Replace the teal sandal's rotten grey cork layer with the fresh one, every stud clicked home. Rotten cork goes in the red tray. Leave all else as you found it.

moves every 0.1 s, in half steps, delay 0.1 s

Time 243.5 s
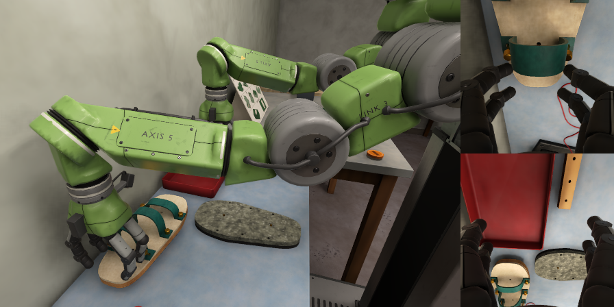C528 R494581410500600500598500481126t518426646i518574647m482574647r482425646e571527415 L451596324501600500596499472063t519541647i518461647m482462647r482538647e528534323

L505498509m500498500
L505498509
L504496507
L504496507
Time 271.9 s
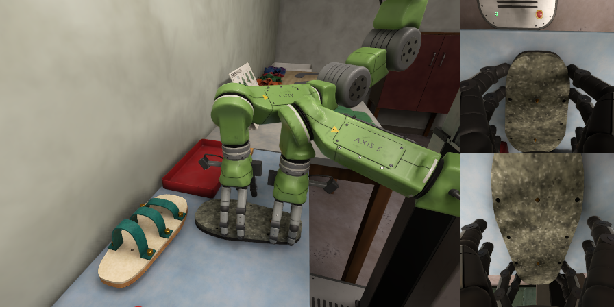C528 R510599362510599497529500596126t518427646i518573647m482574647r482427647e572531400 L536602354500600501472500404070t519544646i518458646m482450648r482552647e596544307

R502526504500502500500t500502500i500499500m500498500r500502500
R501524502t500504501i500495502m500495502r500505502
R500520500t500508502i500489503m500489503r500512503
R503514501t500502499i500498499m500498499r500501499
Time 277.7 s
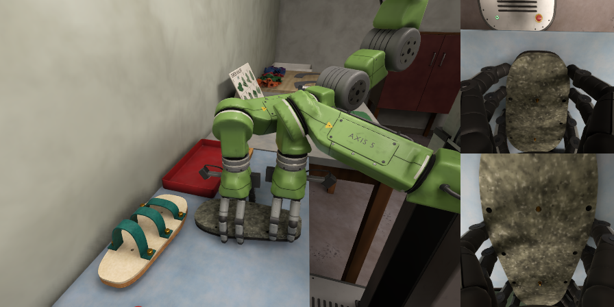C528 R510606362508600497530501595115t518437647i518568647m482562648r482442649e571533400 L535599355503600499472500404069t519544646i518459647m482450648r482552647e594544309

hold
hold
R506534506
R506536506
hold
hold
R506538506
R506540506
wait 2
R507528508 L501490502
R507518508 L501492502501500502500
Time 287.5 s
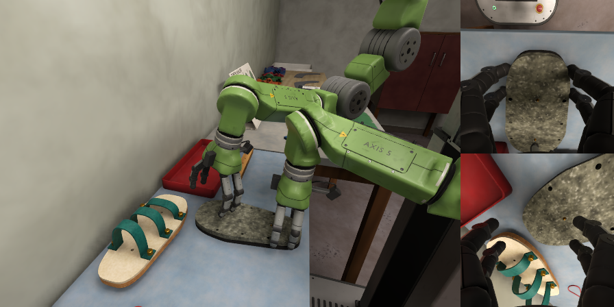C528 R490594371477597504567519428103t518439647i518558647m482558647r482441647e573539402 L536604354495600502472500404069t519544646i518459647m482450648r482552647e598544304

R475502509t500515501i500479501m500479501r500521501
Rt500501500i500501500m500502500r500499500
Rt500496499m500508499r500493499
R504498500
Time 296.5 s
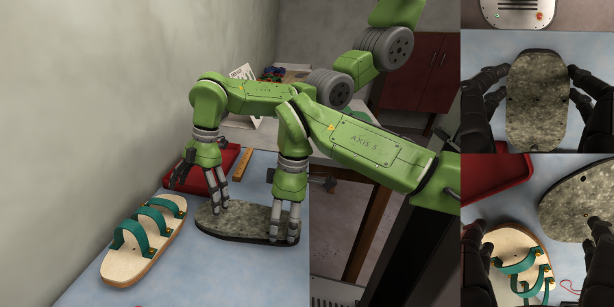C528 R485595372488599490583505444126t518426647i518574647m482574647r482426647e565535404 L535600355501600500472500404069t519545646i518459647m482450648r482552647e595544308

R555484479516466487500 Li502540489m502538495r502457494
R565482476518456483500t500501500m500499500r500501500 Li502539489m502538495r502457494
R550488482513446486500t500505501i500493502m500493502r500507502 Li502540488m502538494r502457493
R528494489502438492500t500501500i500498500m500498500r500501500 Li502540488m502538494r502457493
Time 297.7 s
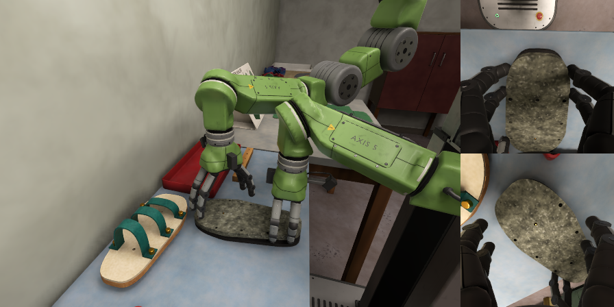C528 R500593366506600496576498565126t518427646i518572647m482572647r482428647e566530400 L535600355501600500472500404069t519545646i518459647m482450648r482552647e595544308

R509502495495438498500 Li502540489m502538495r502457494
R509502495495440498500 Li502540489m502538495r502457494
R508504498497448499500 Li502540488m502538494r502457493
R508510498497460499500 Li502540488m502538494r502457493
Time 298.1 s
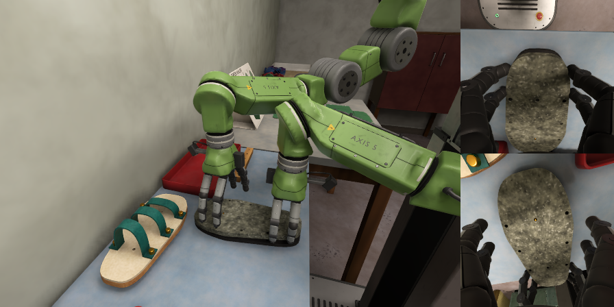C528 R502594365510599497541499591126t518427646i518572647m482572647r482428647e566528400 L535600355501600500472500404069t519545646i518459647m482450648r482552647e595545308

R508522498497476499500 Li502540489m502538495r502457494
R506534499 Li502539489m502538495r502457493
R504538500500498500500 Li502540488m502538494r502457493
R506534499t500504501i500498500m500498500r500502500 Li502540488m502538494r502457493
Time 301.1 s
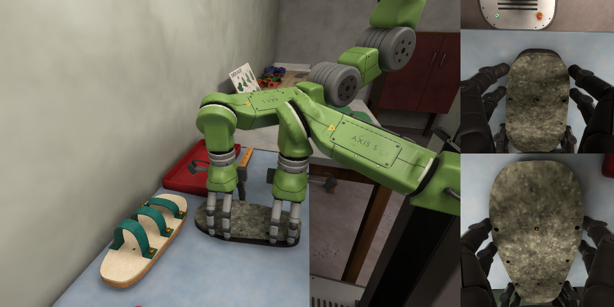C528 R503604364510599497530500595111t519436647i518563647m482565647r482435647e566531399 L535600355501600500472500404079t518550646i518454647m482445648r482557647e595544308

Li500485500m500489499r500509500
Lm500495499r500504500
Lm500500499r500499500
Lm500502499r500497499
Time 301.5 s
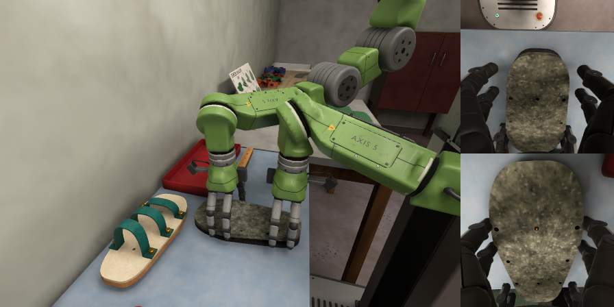C528 R503604364510599497530500595111t519436647i518563647m482565647r482435647e566531399 L535600355501600500472500404104t519560646i518440647m482436647r482564647e595544308

Lm500503500r500496500
Lm500503500
hold
R503498501501500502500 L500504500501502502500r500499500
R503500501502500504500 L497510499500504504500
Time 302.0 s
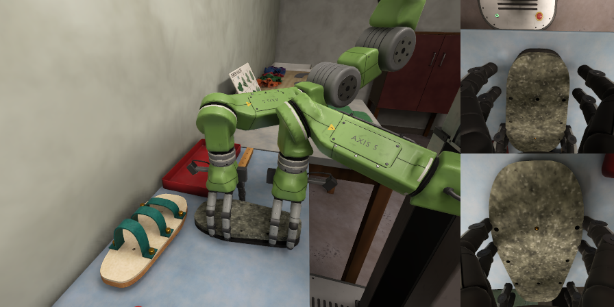C528 R503604364510599497530500595111t519436647i518563647m482565647r482435647e566531399 L535601355501600500472500404105t519561646i518440647m482440647r482561647e595545308

R503500501500500504500 L496518500500504504500
R503498501500500504500 L496522502502502504500
R504498500502500504500 L496524502502500504500
R503496501502500504500 L496522502500500504500t500497501i500502500m500502500r500498500
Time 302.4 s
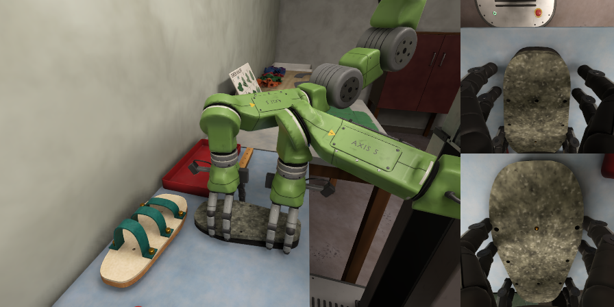C528 R503604364507600498530500595111t519436647i518563647m482565647r482435647e568532400 L534605354499600501470500405105t519561646i518440647m482440647r482560647e596545307

L499516503500500504500t500495501i500505500m500504500r500496500
L503508501t500496500m500504500r500496500
R503498501 L504508498t500496500i500506500m500504500r500496500
Lm500505500r500496500
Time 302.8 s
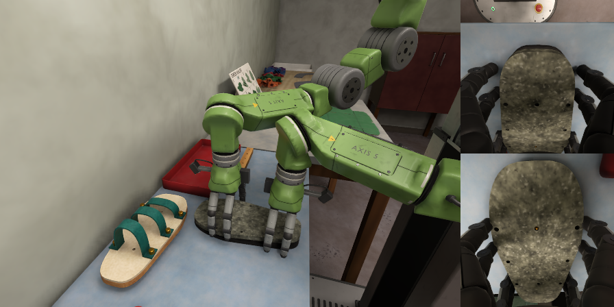C528 R503604364505600499530500595111t519436647i518563647m482565647r482435647e568532400 L533607355497600501470500405102t519559646i518441646m482443647r482557647e596546307

L503508501t500495500i500507501r500495500
Li500508501m500505500
L504508498t500495500m500505500r500499500
R500498500501500502500 Lt500495500i500508501m500500501
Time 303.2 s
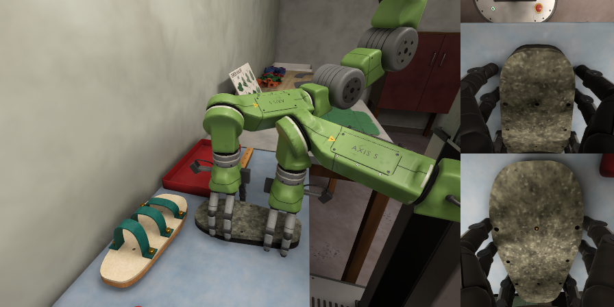C528 R503604364505600499530500595111t519436647i518563647m482565647r482435647e568532400 L533607355497600501470500405099t519557646i518442645m482446646r482555646e596546307

R502496499 Lt500495501m500499500
R502494499500500504500 Lt500495501
R503494501500500504500 Li500508501
R503494501502500504500
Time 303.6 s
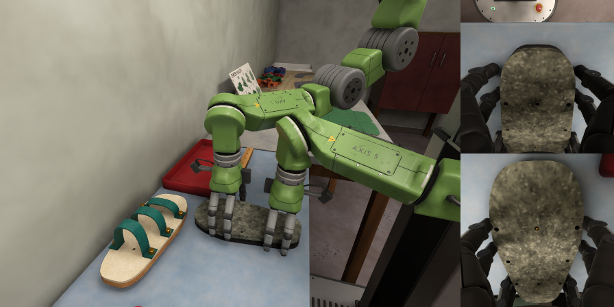C528 R503604364503600499530500595111t519436647i518563647m482565647r482435647e570532400 L533607355497600501470500405096t519555646i518443645m482445646r482555646e596546307

Lt500495500m500501500
R502496499501500502500
hold
Lt500500501
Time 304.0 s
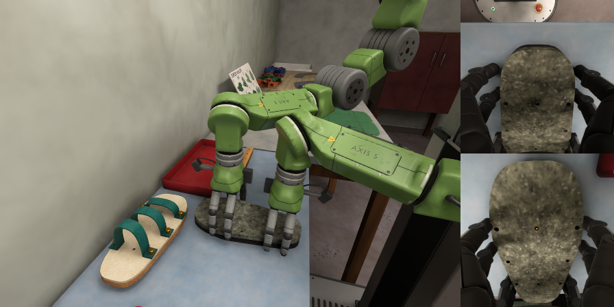C528 R503603364501600500530499595111t519436647i518563647m482565647r482435647e570533400 L533607355497600501470500405095t519554646i518443645m482445646r482555646e596546307

R501498502 Lt500499501i500505502m500502501r500497501
Lt500489501i500519502m500517501r500482501
Lt500478500i500534499m500533498r500467498
R500498500499500498500 Lt500471497i500545494m500542493r500457493
R500500500497500495500 Lr500459494
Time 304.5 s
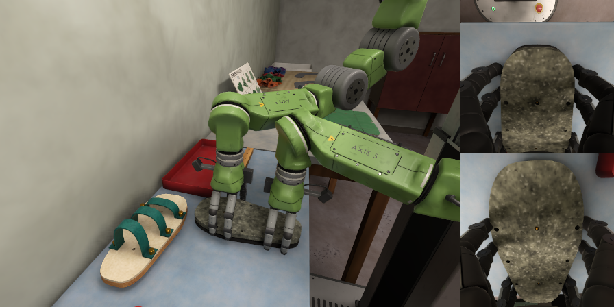C528 R503603364501600500530499595111t519436647i518563647m482565647r482435647e570532400 L533607355497600501470500405076t519546647i518454647m482448647r482552647e596546307

R500504500496500493500 Li500532495r500459494
R500502500497500490500 Lt500480498
R500500500497500490500 L504510498m500538494
R500498500497502490500
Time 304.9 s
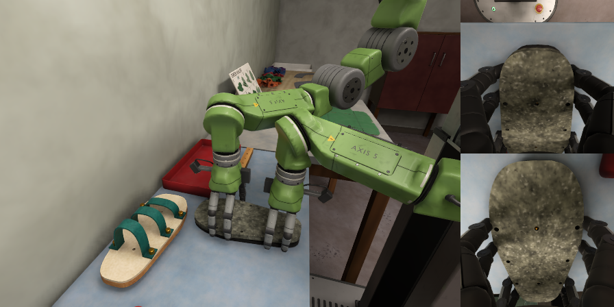C528 R503604364507600498530499596111t519436647i518563647m482565647r482435647e567531399 L533607355497600501470500405071t519544646i518457646m482451647r482550647e596546307

R498496501495502491500
R498492501496500493500
R500492500496500493500t499527502i501457500m501457501r501543501
R500494500
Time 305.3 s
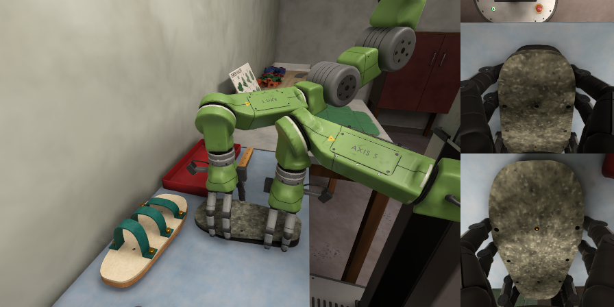C528 R503603365512599497529500596111t519436647i518563647m482565647r482435647e564530399 L533607355497600501470500405070t519544647i518457646m482451647r482550647e596546307

hold
R500494500499502498500
hold
hold
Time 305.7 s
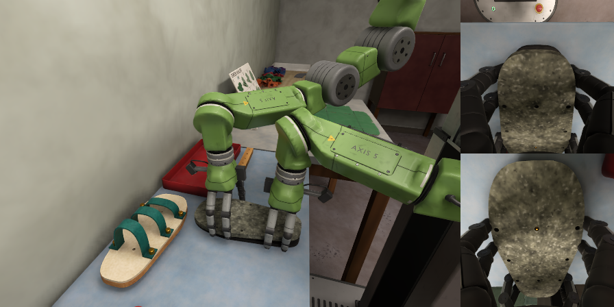C528 R503603365513599497530499595111t518436647i518563647m482565647r482435647e564530399 L533607355497600501470500405070t519544647i518457646m482451647r482549647e596546307

R502494499499500503500 L504512498
R502492499502500508500 L504514498
R503492501502502508500
R503490501501502506500
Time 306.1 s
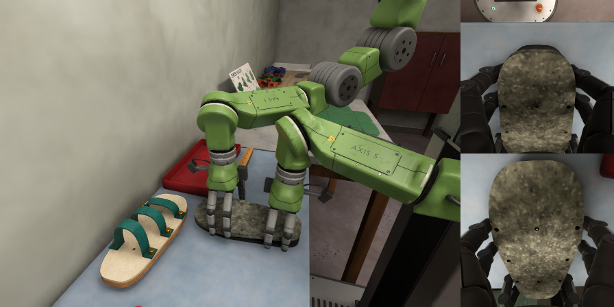C528 R503602364508600498529499596111t518437647i518563647m482565647r482435647e567531400 L533607355497600502470500405070t519544647i518457646m482452647r482550647e596546307

R502490499501500506500
R502490499501500506500
hold
hold
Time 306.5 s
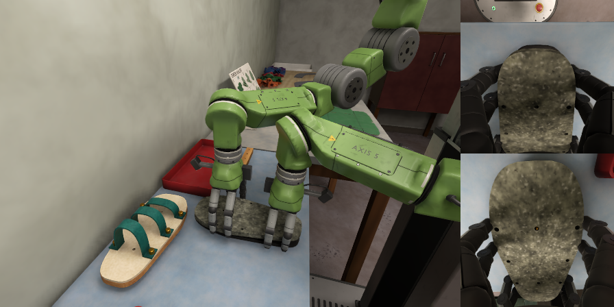C528 R503601364502600499530500596111t518436647i518563647m482565647r482435647e570532400 L533607355496600502470501405070t519544647i518457646m482452647r482549647e596546307

hold
R500496500499502494500t500530501i501452498m501453499r501548499
R498496501496502488500t500531501i501451498m501452499r501549499
R497494499495500487500i501451498m501452499r501549499
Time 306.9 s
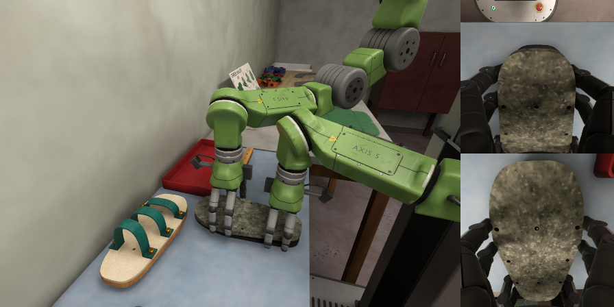C528 R503601365505600499530499595110t519437647i518563647m482565647r482435647e568531400 L533607355496600502470501405070t519544647i518457646m482452647r482549647e596546307

R497492499496500488500i501450498m501451499r501549499
R498492501497502490500
R500494500496502493500
R500496500
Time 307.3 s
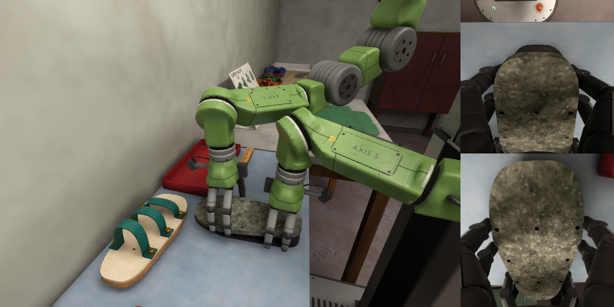C528 R503601364512599497530500596110t519437647i518563647m482565647r482435647e565529399 L533607355497600502470501405070t519543647i518457646m482452647r482549647e596546307

hold
hold
L503512496t500490499i500516499m500519499r500480499
L503508496t500499500i500500501m500500501r500500501
L504506498t500501500i500499500m500499500r500501500
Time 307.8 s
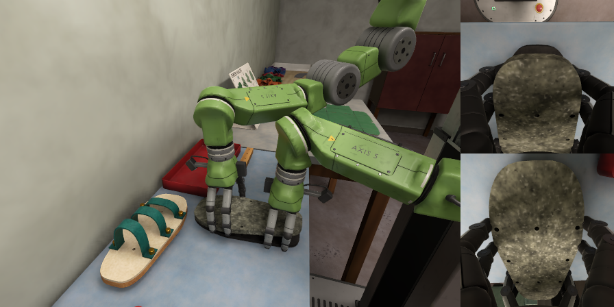C528 R503601364512599496530500595110t519437647i518563647m482565647r482435647e565529399 L533607355497600502470501405072t519544647i518457646m482451647r482551647e596546307

L504502498t500501500i500499500m500499500r500501500
L504500500t500501500i500498500m500499500r500501500
Ri501450498m501451499r501549499 L504496500t500501500i500498500m500499500r500501500
R504496503500500500500 L504494500t500509500i500489500m500493500r500507500
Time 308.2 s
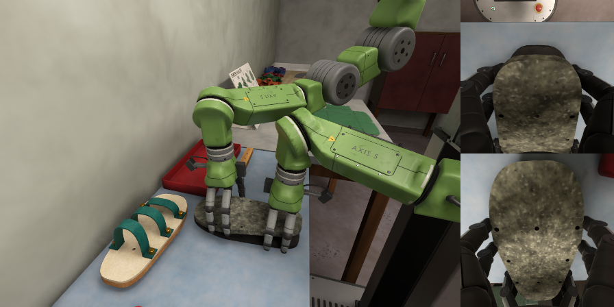C528 R503601364513599496530500595110t519437647i518563647m482565647r482435647e565529399 L533607355497600501470500405078t519548647i518453646m482447647r482554647e596546307

R504494503501500502500t499531501i501450498m501451499r501549499 L504490500t500517500i500482500m500486500r500514500
R503494501502500504500i501450498m501452499r501549499 L507478501t500518499i500481500m500482499r500517499
R503492501501500506500i501450498m501452499r501549499 L511460499t500517499i500483500m500485499r500514499
R503490501502500508500i501450498m501452499r501549499 L510442497t500508501i500489500r500507500
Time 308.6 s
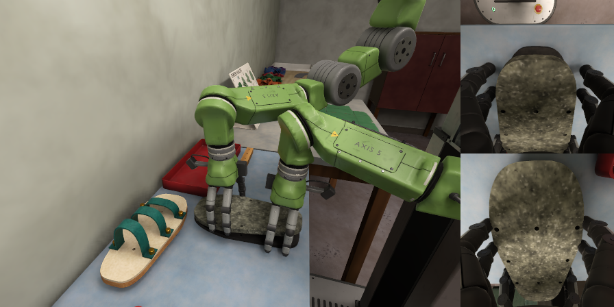C528 R503600364510600497530500595110t518437647i518563647m482565647r482435647e566530400 L534602354496600501470500405120t519568646i518432646m482429646r482572646e597544306

R503488501501500506500i501450498m501452499r501549499 L508430498t500504501i500494500m500497500
R496480502500500504500i501450498m501452499r501549499 L501420502499500498500t500503500
R494470506502500504500i501450498m501452499r501549499e497484499 L494418506498500496500t500502499e488494511
R491466509501502502500i501450498m501452499r501549499 L480438509499500494500t500501500
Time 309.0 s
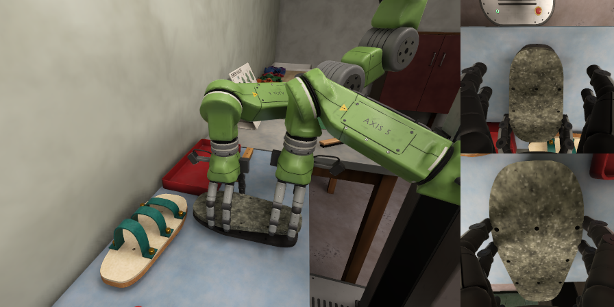C528 R502596365505600499530500595110t518437647i518563647m482565647r482435647e568529400 L534585354497600501470500405126t519574646i518426646m482426646r482574647e595542308

R492470515501504502500i501450498m501452499r501549499 L470464512499500494500
R493476533501510502500i501450498m501452499r501549499 L477484508498500496500
R496482555502516499500i501450498m501452499r501549499 L493494504
R499486578501524497500i501450498m501452499r501549499
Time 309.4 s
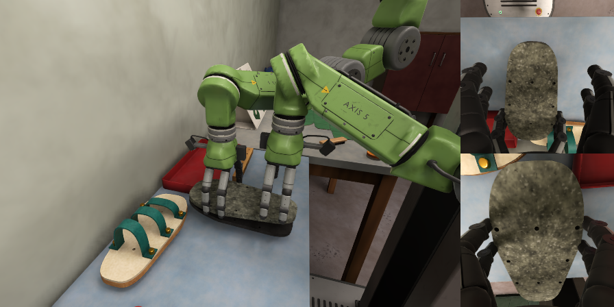C528 R500591372504600499537499593110t518437647i518563647m482565647r482435647e569528403 L530580356500600500470500405126t519574647i518426646m482426646r482574647e590540313

R498486592502528499500i501450498m501452499r501549499
R498488601502532499500i501450498m501452499r501549499
R496488602501534497500i501450498m501452499r501549499
R492490602501538497500i501450498m501452499r501549499
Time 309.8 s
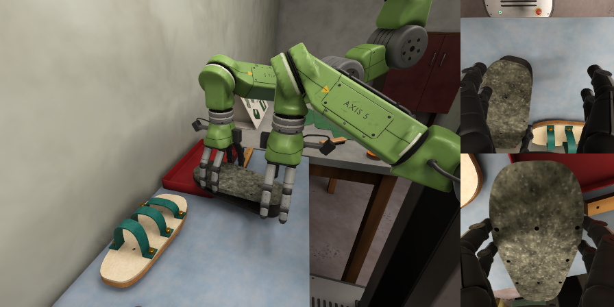C528 R499588393505600498558499582110t518437647i518563647m482565647r482435647e572528410 L530580356500600500470500405126t519574647i518426646m482426646r482574647e590540313

R489490597502544499500i501450498m501452499r501549499
R488494586502550499500i501450498m501452499r501549499
R485496574502552499500i501450498m501452499r501549499
R484498563501552502500i501450498m501452499r501549499
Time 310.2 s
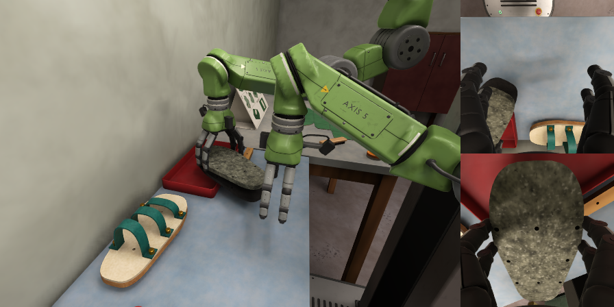C528 R496587412504600497583498556110t518437647i518563647m482565647r482435647e570529416 L530580356500600500470500405126t519574647i518426646m482426646r482574647e590540313

R484498559501552502500i501450498m501452499r501549499
R485498556500552500500i501450498m501452499r501549499
R484498554500550500500i501450498m501452499r501549499
R484500554501550502500i501450498m501452499r501549499
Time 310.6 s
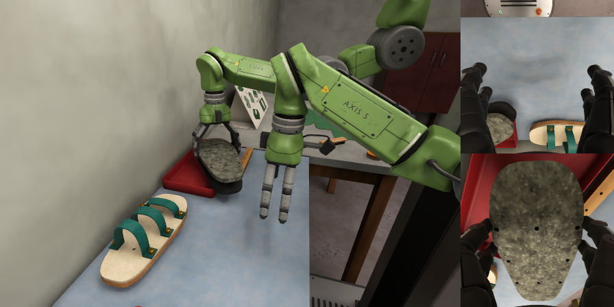C528 R492588425503600496598498519110t518437647i518563647m482565647r482435647e567529421 L530580356500600500470500405126t519574647i518426646m482426646r482574647e590540313

R484498554499552503500i501450498m501452499r501549499
R485498552499550503500i501450498m501452499r501549499
R486498546501544502500i501450498m501452499r501549499
R490498537500534500500i501450498m501452499r501549499
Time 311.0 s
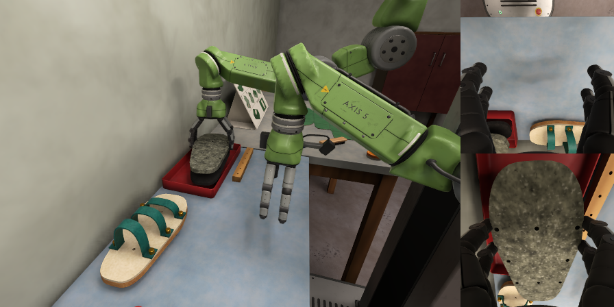C528 R488588436500600495598499482110t518437647i518563647m482565647r482435647e564530425 L530580356500600500470500405126t519574647i518426646m482426646r482574647e590540313

R492496527500524500500i501450498m501452499r501549499
R496496514501514502500i501450498m501452499r501549499
Ri501450498m501452499r501549499
Ri501450498m501452499r501549499
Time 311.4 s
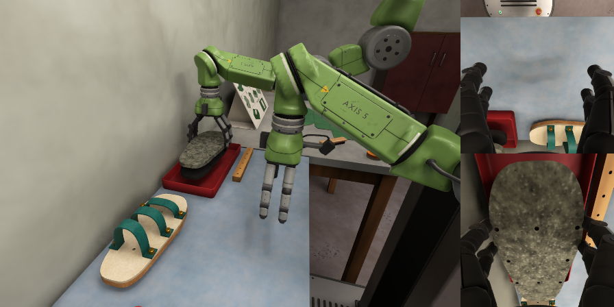C528 R487588440499600496595500470110t518437647i518563647m482565647r482435647e563530426 L530580356500600500470500405126t519574647i518426646m482426646r482574647e590540313

R502496499498498501500i501450498m501452499r501549499
Ri501450498m501452499r501549499
Ri501450498m501452499r501549499
Ri501450498m501452499r501549499
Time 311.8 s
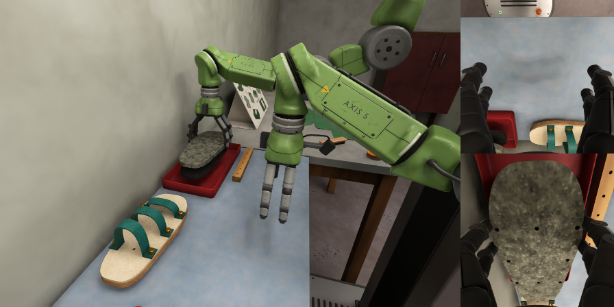C528 R487588440499600495596500471110t518437647i518563647m482565647r482435647e563530426 L530580356500600500470500405126t519574647i518426646m482426646r482574647e590540313

Ri501450498m501452499r501549499
Ri501450498m501452499r501549499
R503496496i501450498m501452499r501549499
Ri501450498m501452499r501549499
Ri501450498m501452499r501549499
Ri501450498m501452499r501549499
Ri501450498m501452499r501549499
R503496496498498501500i501450498m501452499r501549499 Lt500494500i500506501m500507501r500494500
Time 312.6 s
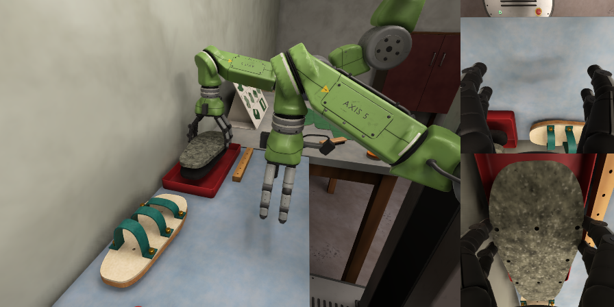C528 R487588439499600495596500471110t518437647i518563647m482565647r482435647e563530426 L530580356500600500470500405126t519574647i518426646m482426646r482574647e590540313

R503494494498492501500i501450498m501452499r501549499 Lt500489500i500512501m500512501r500489500
R505492488497484504500i501450498m501452499r501549499 Lt500495501i500505502m500505502r500496501
R507490483496478505500i501450498m501452499r501548499 Lt500490502i500517503m500517503r500484503
R509490475496470502500i501450498m501452499r501548499 Lt500500499i500502499m500502499r500498499
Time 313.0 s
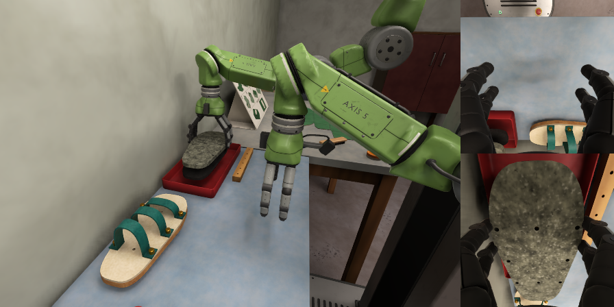C528 R487587437497600493598501481110t518437647i518563647m482565647r482435647e564530425 L530580356500600500470500405111t519564648i518437649m482437649r482564649e590540313

R512492464498464501500i501450498m501452499r501548499 Lt500501498i500498498m500499498
R516494457500462500500i501450498m501452499r501549499 Lt500501498i500496497m500495497r500504497
R518494454500460500500i501450498m501452499r501549499 Lt500493501i500509501m500510501r500490501
R517496452502458499500i501450498m501452499r501548499 Lt500481502i500528501m500528501r500472501
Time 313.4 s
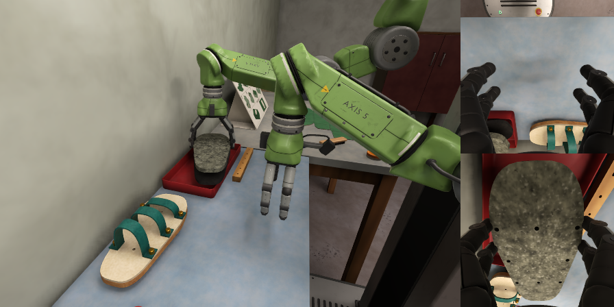C528 R490586428499600493599501510110t518437647i518563647m482565647r482435647e567530422 L530580356500600500470500405105t519562647i518440647m482440647r482560647e590540313

R517498452502458499500i501449498m501452499r501548499 Lt500501500i500498500m500498500r500502500
R517498452502458499500i501449498m501452499r501548499 Li500489498m500488498
R520498453502458499500i501450498m501452499r501549499 Lt500509498
R519496451502458499500i501450497m501452499r501549499
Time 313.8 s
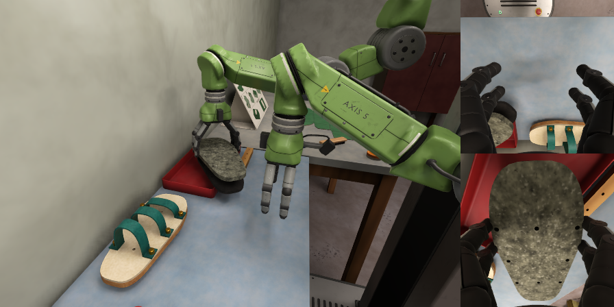C528 R494586418502600495591500541110t518437647i518563647m482565647r482435647e570529418 L530580356500600500470500405105t519561647i518440647m482440647r482560647e590540313

R516498450502458499500i501450497m501452499r501548499
R517500448502458499500i501449498m501452499r501548499
R517498443500458500500i501450498m501452499r501548499
R518500433500460500500i501450497m501452499r501549499
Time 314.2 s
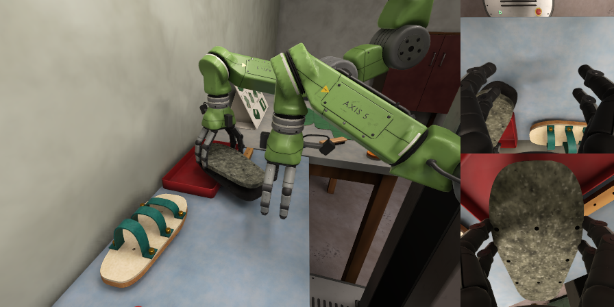C528 R497586406503600498573499568110t518437647i518563647m482565647r482435647e572529414 L530580356500600500470500405107t519561646i518438647m482438646r482561647e590540313

R515504423499464498500i501449497m501452499r501549499
R513506415497466499500i501449497m501452499r501548499
R511508412497470499500i501449497m501452499r501548499
R512510414497472499500i501449497m501452499r501549499
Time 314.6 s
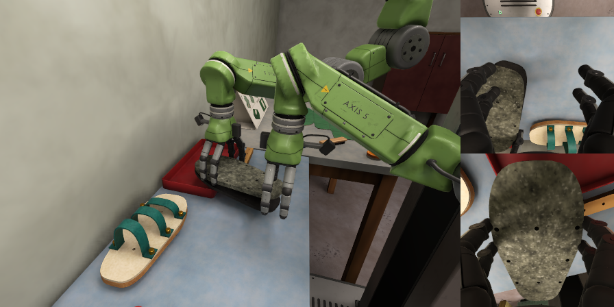C528 R500588389504600499553499585110t518437647i518563647m482565647r482435647e572529409 L530580356500600500470500405107t519561646i518438647m482438646r482561647e590540313

R511508415497472499500i501449497m501452499r501549499
R509508420496474497500i501449497m501452499r501548499
R509506429496478497500i501449497m501452499r501548499
R509510445496484497500i501449497m501452499r501549499e489490479 L504506500
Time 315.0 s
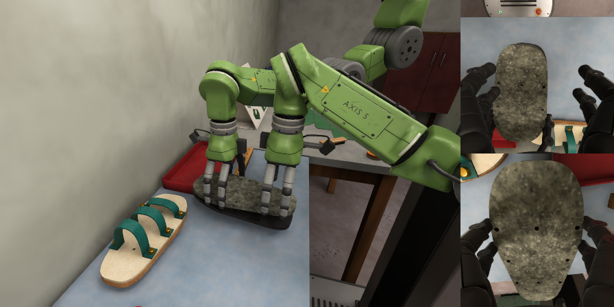C528 R502591371506600499535499594110t518437647i518563647m482565647r482435647e569529402 L530580356500600500470500405107t519561646i518438647m482438646r482561647e590540313

R508514464496490497500i501449497m501452499r501549499 L511518499501500502500
R505520479496494497500i501449497m501452499r501548499 L512526498
R503524489497498495500i501449497m501452499r501548499 L512528498500500504500
R503526494497500495500i501449497m501452499r501548499 L512528498
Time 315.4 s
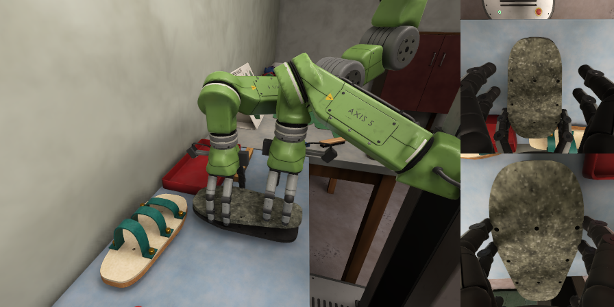C528 R503596365509600498530499595110t518437647i518563647m482565647r482435647e567528400 L532585355498600501470500405107t519561646i518438647m482438646r482561647e592542310

R504526495497500495500i501449497m501452499r501548499 L512530498502500504500
R504518498i501449497m501452499r501548499 L510522497
R502506499499500498500i501449497m501452499r501548499 L506510499
Ri501449497m501452499r501548499
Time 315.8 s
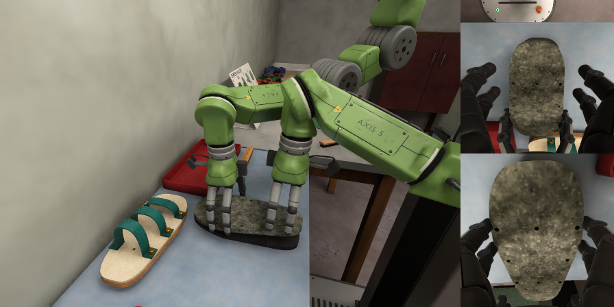C528 R503600364511599497530500595110t518437647i518563647m482565647r482435647e565529399 L533590355497600501470500405107t519561646i518438647m482438646r482561647e595543308

Ri501449497m501452499r501548499
Ri501449497m501452499r501548499
Ri501449497m501452499r501548499
Ri501449497m501452499r501548499
R502498504i501449497m501452499r501548499
Ri501449497m501452499r501548499
Ri501449497m501452499r501548499
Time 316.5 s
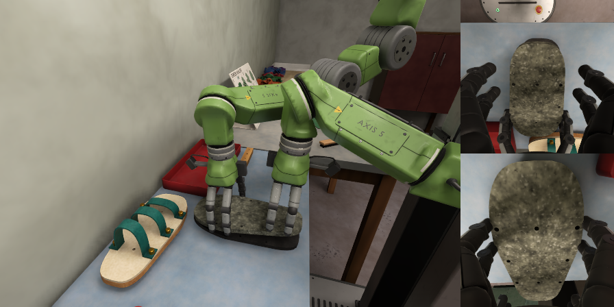C528 R503600364511599497530500595110t518437647i518563647m482565647r482435647e565529399 L533590355497600502470500405107t519561646i518438647m482438646r482561647e595543308

Ri501449497m501452499r501548499
Ri501449497m501452499r501548499
Ri501449497m501452499r501548499 L503502501
Ri501449497m501452499r501548499 L503518501
Ri501449497m501452499r501548499 L503536501
Ri501449497m501452499r501548499 L502548499
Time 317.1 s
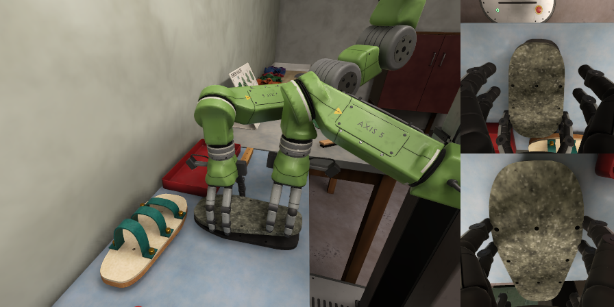C528 R503600364511599497530500595110t518437647i518563647m482565647r482435647e565529399 L533593355497600501470500405107t519561646i518438647m482438646r482561647e596544308

Ri501449497m501452499r501548499 L502552499t500493500i500503500m500503500r500498500
Ri501449497m501452499r501548499 L503550501t500490500i500505500m500505500r500496500
Ri501449497m501452499r501548499 L503544501t500493500i500505500m500505500
Ri501449497m501452499r501548499 L503524501t500499500i500505500m500506500r500496500
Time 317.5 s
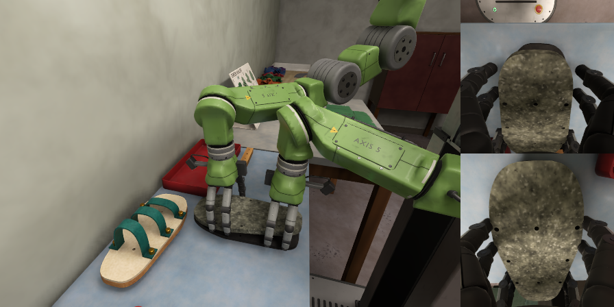C528 R503600364511599497530500595110t518437647i518563647m482565647r482435647e565529399 L533604354497600501470500405096t519554646i518442647m482442646r482559647e596545307

Ri501449497m501452499r501548499 Li500505500m500506500r500496500
Ri501449497m501452499r501548499 L503500501i500505500m500506500r500496500
Ri501449497m501452499r501548499 Lt500499500i500505500m500506500r500496500
Ri501449497m501452499r501548499 Lt500497500i500505500m500501500r500501500
